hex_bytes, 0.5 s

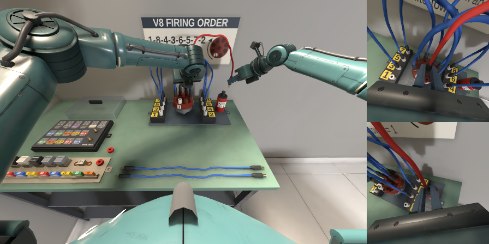R 232 254 561, -39 68 62, 86 3 51, 14. L 2 255 534, -13 69 72, 98 0 18, 14. Base. Head 0 43. Camera 459, 0 68 73, 100 0 0

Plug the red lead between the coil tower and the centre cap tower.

7DC80D9947D387C7CFFFF7E180298C7EC8727F0FFF800800800800800
